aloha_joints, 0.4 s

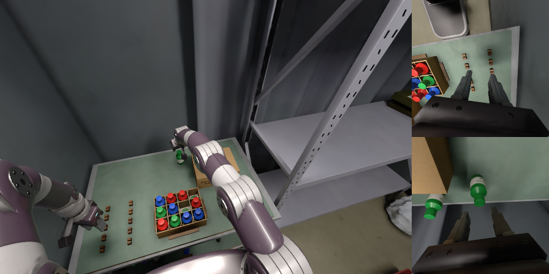R joints -13 75 7 38 0 30 0, 725 -40 153, 49 11 -87, -22 98 0, 48. L joints 22 6 45 102 0 26 -42, 357 310 202, 1 0 -100, 33 95 0, 38. Torso joints 801. Base. Camera 24 -20 882, 70 -18 -69, -25 -97 0
[0.391, 0.112, 0.789, 1.777, 0.007, 0.452, -0.730, 0.40, -0.221, 1.309, 0.117, 0.667, -0.006, 0.524, 0.006, 0.51, 0.801, 0.000, 0.000, 0.000]

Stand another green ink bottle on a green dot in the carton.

[0.391, 0.114, 0.788, 1.775, 0.006, 0.453, -0.729, 0.40, -0.223, 1.336, 0.115, 0.652, -0.011, 0.510, 0.010, 0.51, 0.801, 0.000, 0.000, 0.000]
